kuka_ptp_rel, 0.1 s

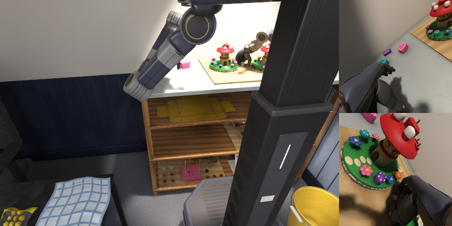R joints 53 62 -90 91 44 -56 14, 565 -204 870, 8 -16 -98, 90 44 0, 13, tips 18 27 106, 17 67 108, 6 43 74, -10 40 66, -21 39 60. L joints 71 46 -73 130 36 -98 32, 407 234 975, 0 0 -100, -100 0 0, 96, tips 15 12 123, 21 -106 124, 4 -106 125, -13 -107 122, -28 -104 102. Torso joints 583. Base. Camera -532 367 1303, 83 -8 -55, -11 -99 -3

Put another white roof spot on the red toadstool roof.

R: PTP_REL {A1 0.04, A2 -0.05, A3 -0.04, A4 0.01, A5 -0.05, A6 0.03, A7 0.00}
R: GRIP(12.5)
